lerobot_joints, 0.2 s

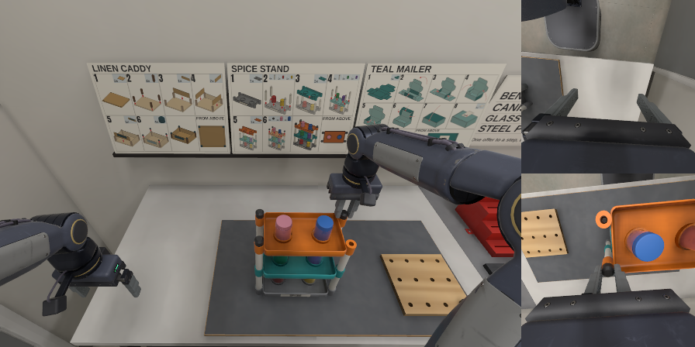R joints -15 22 -10 92 -17 69 12, 469 -219 291, 1 0 -100, 0 100 0, 22. L joints -9 -1 -30 124 -25 52 -7, 297 348 217, 0 0 -100, 0 100 0, 110. Torso joints 586. Base. Head 0 41. Camera 54 1 788, 75 0 -66, 0 -100 0
{"right_j1.pos": -14.9, "right_j2.pos": 21.7, "right_j3.pos": -10.4, "right_j4.pos": 91.8, "right_j5.pos": -17.1, "right_j6.pos": 69.2, "right_j7.pos": 11.6, "right_grip.pos": 20, "left_j1.pos": -8.9, "left_j2.pos": -1.0, "left_j3.pos": -30.3, "left_j4.pos": 124.2, "left_j5.pos": -24.7, "left_j6.pos": 51.7, "left_j7.pos": -6.8, "left_grip.pos": 100, "t1.pos": 585.9, "forward.pos": 0.0, "left.pos": 0.0, "turn_left.pos": 0.0, "pan.pos": 0.1, "tilt.pos": 41.0}

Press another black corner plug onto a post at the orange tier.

{"right_j1.pos": -15.0, "right_j2.pos": 21.4, "right_j3.pos": -10.4, "right_j4.pos": 91.3, "right_j5.pos": -17.0, "right_j6.pos": 70.2, "right_j7.pos": 11.6, "right_grip.pos": 0, "left_j1.pos": -8.9, "left_j2.pos": -1.2, "left_j3.pos": -30.2, "left_j4.pos": 124.1, "left_j5.pos": -24.7, "left_j6.pos": 52.0, "left_j7.pos": -6.8, "left_grip.pos": 100, "t1.pos": 585.0, "forward.pos": 0.1, "left.pos": 0.0, "turn_left.pos": 0.0, "pan.pos": -0.1, "tilt.pos": 41.1}
